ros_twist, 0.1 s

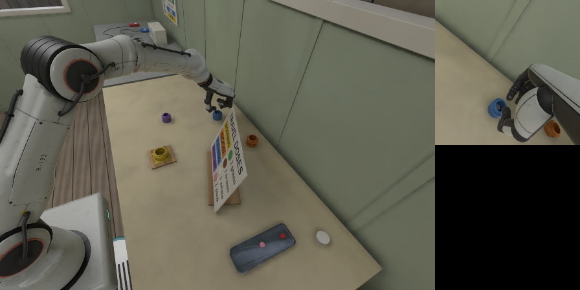R 729 396 53, 0 0 -100, 100 8 0, 7, tips 24 46 154, 25 87 157, 9 62 105, -14 57 93, -30 55 85. Base. Camera 368 -295 625, 32 61 -72, 90 -44 4

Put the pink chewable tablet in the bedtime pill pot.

twist: {linear: {x: 0.001, y: -0.017, z: 0.055}, angular: {x: 0.00, y: 0.00, z: 0.00}}
gripper: {position: 0.007}
thumb: {thumb_x: 0.000, thumb_y: 0.000, thumb_z: 0.000}
index: {index_x: 0.000, index_y: 0.000, index_z: 0.000}
middle: {middle_x: 0.000, middle_y: 0.000, middle_z: 0.000}
ring: {ring_x: 0.000, ring_y: 0.000, ring_z: 0.000}
little: {little_x: 0.000, little_y: 0.000, little_z: 0.000}
cmd_vel: {linear: {x: 0.000, y: 0.000}, angular: {z: 0.00}}
